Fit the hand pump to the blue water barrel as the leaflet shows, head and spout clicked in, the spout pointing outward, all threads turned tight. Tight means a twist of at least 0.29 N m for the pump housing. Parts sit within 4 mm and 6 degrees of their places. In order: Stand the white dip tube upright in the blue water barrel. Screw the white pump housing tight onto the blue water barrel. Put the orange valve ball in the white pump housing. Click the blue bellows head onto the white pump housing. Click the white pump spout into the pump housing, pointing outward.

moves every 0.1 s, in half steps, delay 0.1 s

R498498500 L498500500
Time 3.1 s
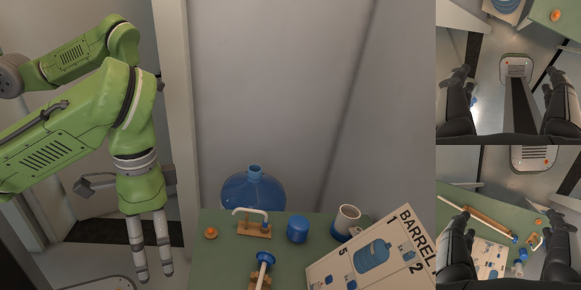C532 R473591324500600500473500596126t518426647i518574647m482574647r482426647e401555317 L445588411500600500527500404126t518574647i518426647m482426647r482574647e371547411

R511510506498494498500t500506500i500494500m500494500r500506500
R533528517496482499500t500512500i500489500m500489500r500511500e529510505 L498498500
R556544529493472497500t500511500i500489500m500489500r500511500e542508509
R571556537491464495500t500509499i500489499m500489499r500511499
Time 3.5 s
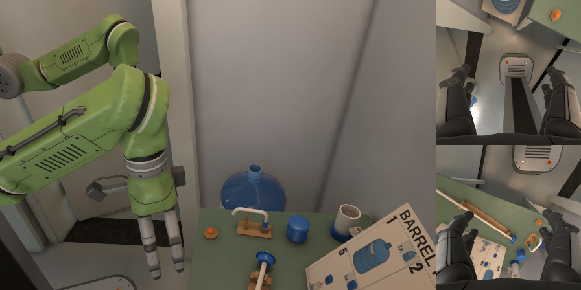C532 R477594326500600498465502594115t518435647i518565647m482565647r482435647e404556317 L444587411500600500527500404126t518574647i518426647m482426647r482574647e371547411

R578562542491460493500t500506500i500489500m500489500r500511500
R580562543490458491500t500505500i500489500m500489500r500511500
R580564543492458489500t500506500i500488500m500488500r500512500
R580564541492458489500t500507500i500489500m500489500r500511500
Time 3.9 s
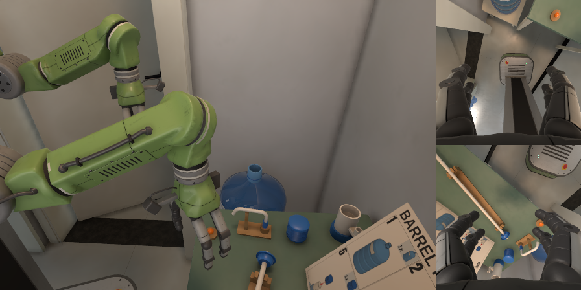C532 R496609336506599491437511577091t518444647i518551647m482551647r482449647e419560322 L445588411500600500527500404126t518574647i518426647m482426647r482574647e371547411

R578562542492458489500t500508500i500489500m500489500r500511500
R578562542494458487500t500508500i500488500m500488500r500512500
R580564541496460487500t500508500i500488500m500488500r500512500
R578562540496460487500t500509500i500488500m500488500r500512500
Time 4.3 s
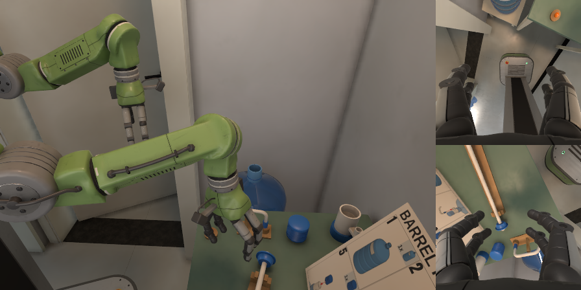C532 R513623344515598489418519555068t518454647i518537647m482537647r482463647e430561327 L445587411500600500527500404126t518574647i518426647m482426647r482574647e371547411

R569554535496464488500t500509500i500489500m500489500r500511500
R553542526498472490500t500511500i500495500m500495500r500505500
R533526517501482492500t500512500i500496500m500496500r500505500
R513510508501490494500t500508500r500501500
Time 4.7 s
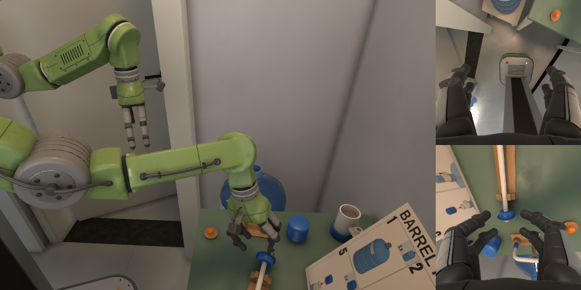C532 R525632349522597490411524538048t518465647i518528647m482528647r482472647e438560330 L445588411500600500527500404126t518574647i518426647m482426647r482574647e371547411

R502502502t500502499i500492498m500492498r500508498
Rt500502500i500499500m500499500r500501500
Rt500503499i500497499m500497499r500503499
Rt500507499i500494499m500494499r500506499
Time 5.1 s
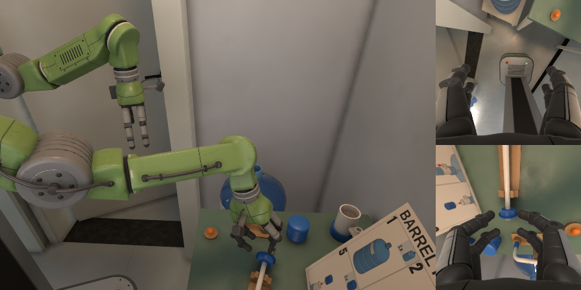C532 R526633350524597491410526535038t518471646i518524646m482524646r482476646e439560331 L444587411500600500527500404126t518574647i518426647m482426647r482574647e371547411

Rt500503500i500502500m500502500r500498500
R502508500
R506524497i500505501m500505501r500495501
R508536497498500500500
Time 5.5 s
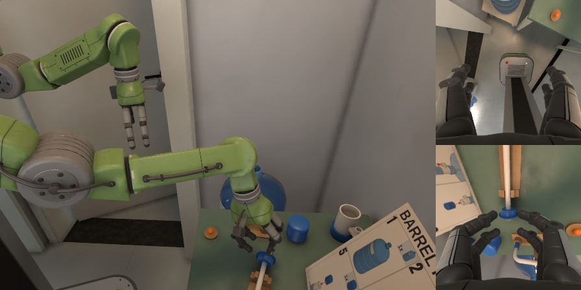C532 R527634350524597491410526535035t518474646i518525646m482525646r482475646e439560331 L445587411500600500527500404126t518574647i518426647m482426647r482574647e371547411

R510542496
R510540496
R507536495
R505528495
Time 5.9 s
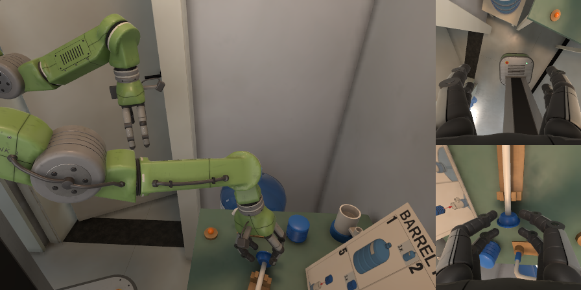C532 R529644349524597490410526535036t518474646i518526647m482526647r482474646e445558332 L445588411500600500527500404126t518574647i518426647m482426647r482574647e371547411

R504522497
R502514498
R500508498
R500504500
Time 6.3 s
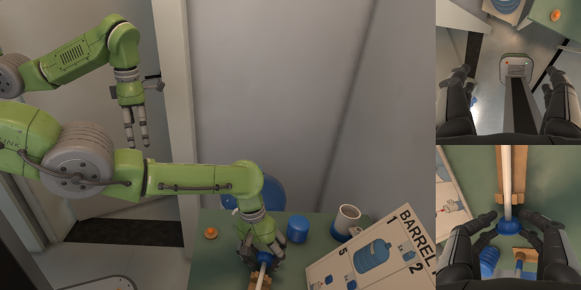C532 R530648349524597490410526535036t518474646i518526647m482526647r482474646e447556333 L445587411500600500527500404126t518574647i518426647m482426647r482574647e370547411

R498502500
hold
hold
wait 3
R496496499
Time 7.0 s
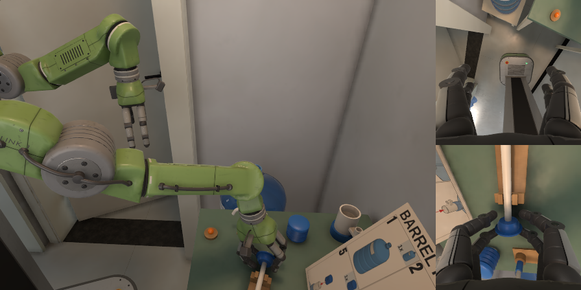C532 R530648349524597490410526535036t518474646i518526647m482526647r482474646e448556333 L445587411500600500527500404126t518574647i518426647m482426647r482574647e371547411

hold
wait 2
Rt500503500i500497500m500497500r500503500
Rt500504500i500495500m500495500r500505500
Rt500504500
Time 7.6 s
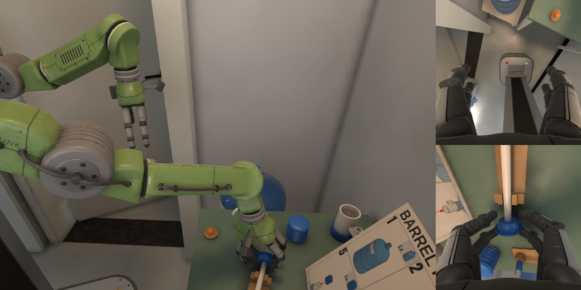C532 R530648349524597490410526535034t518476646i518525647m482525647r482475647e447557333 L445587411500600500527500404126t518574647i518426647m482426647r482574647e371547411

Rt500504500i500495500m500495500r500505500
Rt500504500i500495500m500495500r500505500
Rt500504500i500495500m500495500r500505500
Rt500504500i500495500m500495500r500505500
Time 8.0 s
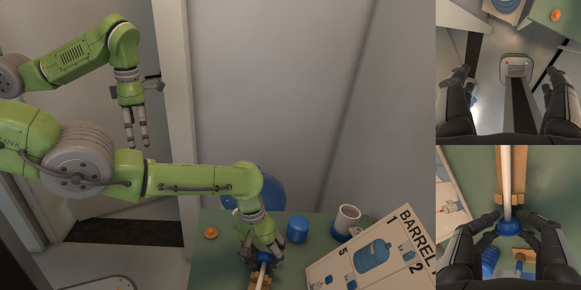C532 R530648349524597490410526535024t518480646i518520647m482520647r482480647e447557333 L445587411500600500527500404126t518574647i518426647m482426647r482574647e371547411

Rt500504500i500495500m500495500r500505500
Rt500504500i500495500m500495500r500505500
Rt500504500i500495500m500495500r500505500
Rt500504500i500495500m500499500r500500499
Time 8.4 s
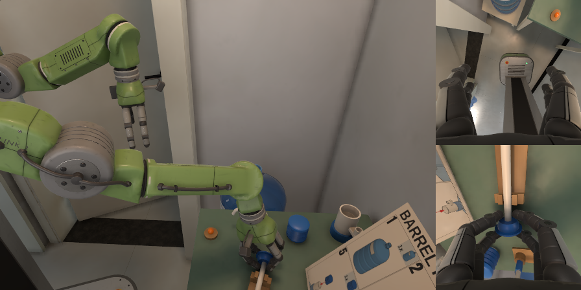C532 R530648349524597490410526535012t518486646i518513647m482514647r482486647e447557333 L445587411500600500527500404126t518574647i518426647m482426647r482574647e371547411

Rt500504501i500495500m500500499r500500499
Rt500502499i500495498m500494498r500507498
Rt500507496i500488494m500485494r500515495
Rt500512493i500481490m500479491r500521491
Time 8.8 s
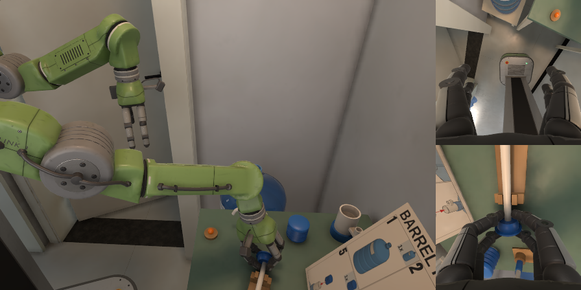C532 R530648349524597490410526535009t518487647i518512647m482513647r482486647e447557333 L445587411500600500527500404126t518574647i518426647m482426647r482574647e371547411

Rt500513494m500480491r500521491
R498490500r500521490 L496506501
R498464500 L491528506500504500500
R496434503502506500500 L486554512500508500500
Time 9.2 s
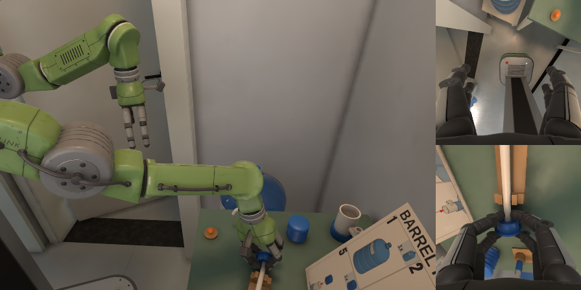C532 R530648349524597490410526535007t518488646i518510646m482512646r482487646e447557333 L445588411500600500527500404126t518574647i518426647m482426647r482574647e370547411

R492410513506524497500i500482491r500521491 L481578517500510500500
R486396527509542494500 L477592520500510498500
R482392536511556492500 L475600522500512498500
R480392540513564492500 L478600524500512498500
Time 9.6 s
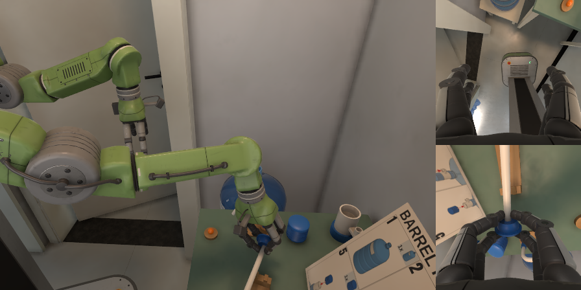C532 R529631351525596490417526550007t518488646i518510646m482512646r482487646e441558332 L441603414500600500521500402126t518574647i518426647m482426647r482574647e366555411

R481394542512566490500 L478600524500512500500
R481394544510566488500 L477598522502512500500
R479394544508566487500 L477600522502514498500
R479392542509562482500 L477600522500514498500
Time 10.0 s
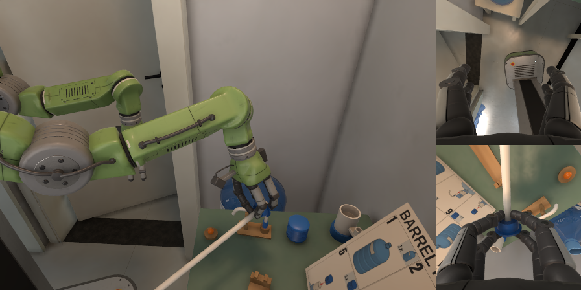C532 R525609360528595487450526583007t518488646i518510646m482512646r482487646e438556335 L437624419499600500512500401126t518574647i518426647m482426647r482574647e361561410

R475394543508556476500 L477600522500512498500
R473396543507548468500 L475598522502512498500
R469398546508540460500 L475596522502512498500
R465400544506532452500 L477592520502512500500
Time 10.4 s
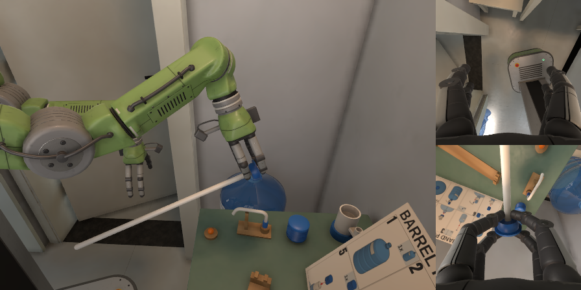C532 R521587368538590480491525596007t518488646i518510646m482512646r482487646e435553341 L433645424500600500503500400126t518574647i518426647m482426647r482574647e359566409

R463402545505524446500 L483576517500510500500
R461404547502518441500 L488554512500508498500
R462408549500514437500 L493528505
R460410551497510436500
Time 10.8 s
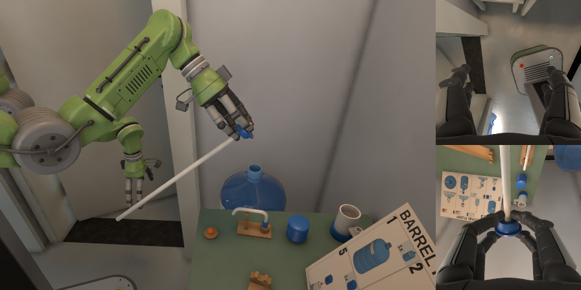C532 R513564379568568473520518596007t518488646i518510646m482512646r482487647e422556346 L429663428500600499495499400126t518574647i518426647m482426647r482574647e361570409

R459412556497508436500
R457416560498506438500
R458420564496504440500
R462428563494502442500 L500498500
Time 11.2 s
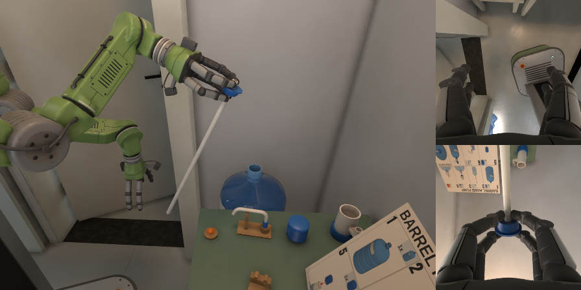C532 R506545391589532468531507595007t518488646i518510646m482512646r482487647e415558351 L429663428500600500495500400126t518574647i518426647m482426647r482574647e361570409

R468440554496500450500
R476456538498498464500
R485474519499498480500
hold
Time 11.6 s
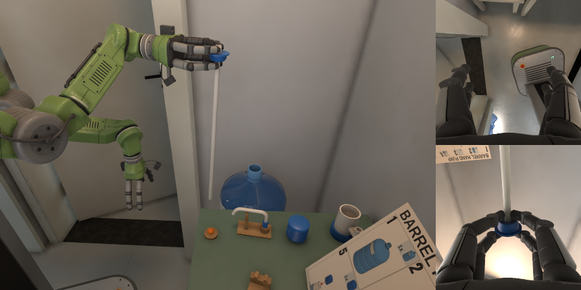C532 R500533401594504467533500594007t518488646i518510646m482512646r482487647e413558355 L429663429500600500495500400126t518574647i518426647m482426647r482574647e361570409

hold
hold
R500500498
hold
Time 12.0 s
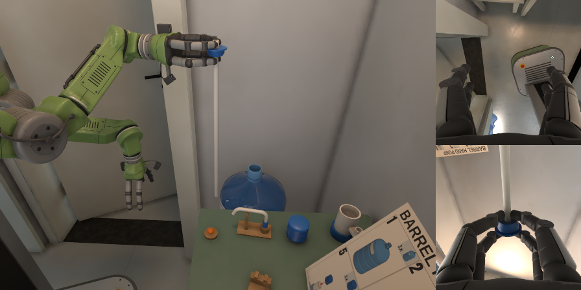C532 R500532402595501468532500595007t518488646i518510646m482512646r482487647e412558355 L429663428500600500495500400126t518574647i518426647m482426647r482574647e361570409

L498498498
hold
hold
hold
B502498503
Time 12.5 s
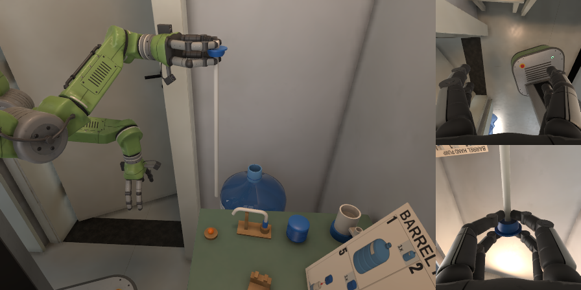C532 R500532402595501468532500595007t518488646i518510646m482512646r482487647e412558355 L429663428500600500495500400126t518574647i518426647m482426647r482574647e361570409

B508492511
B517483523
L503500495 B525474535
B533467546
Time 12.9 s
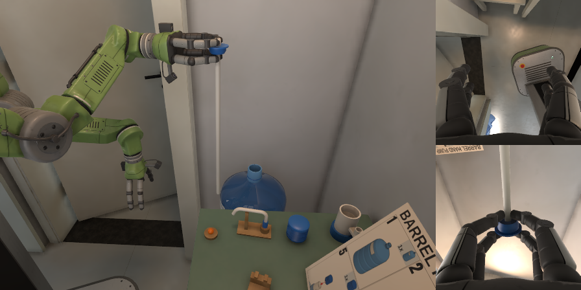C532 R501532405596500472528500596007t518488646i518510646m482512646r482487647e416559355 L430663429501600499500499400126t518574647i518426647m482426647r482574647e363570406

B539462554
B545458560
B548455564
B550454567
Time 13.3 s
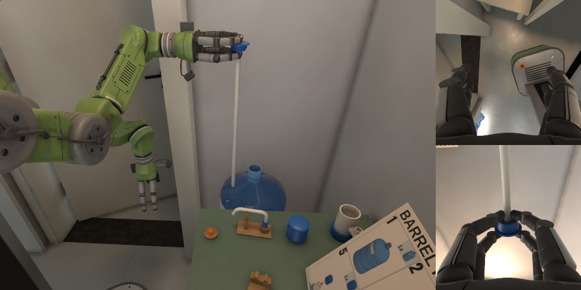C532 R517532417599501490510499599007t518488646i518510646m482512646r482487647e442558353 L442663427500600500518500402126t518574647i518426647m482426647r482574647e380570393

B549454568
B548455565
B545458561
B540462554
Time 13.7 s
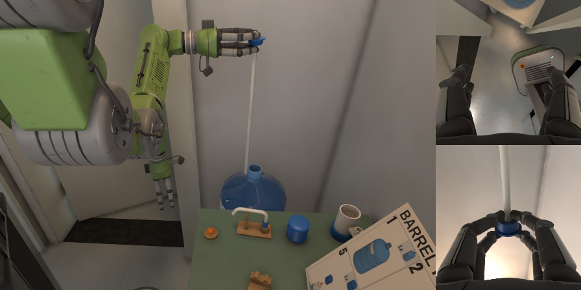C532 R527532432600501507493500600007t518488646i518510646m482512646r482487647e461558355 L451663429500600500534500406126t518574647i518426647m482426647r482574647e393570386

B533468546
B525474536
B517482525
B509491513
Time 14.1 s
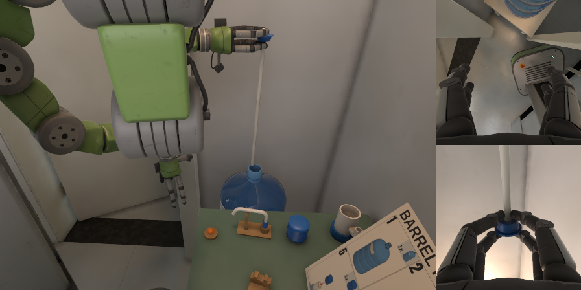C532 R533533443598501519481499598007t518488646i518510646m482512646r482487647e478558359 L458663431500600500546500411126t518574647i518426647m482426647r482574647e407570380

hold
hold
hold
hold
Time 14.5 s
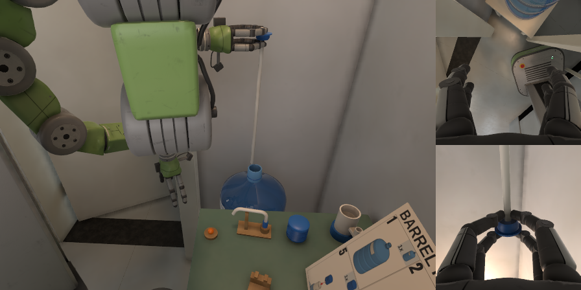C532 R531532445598500521479500598007t518488646i518510646m482512646r482487647e481559360 L457663432501600500547500412126t518574647i518426647m482426647r482574647e409569380

hold
hold
hold
hold
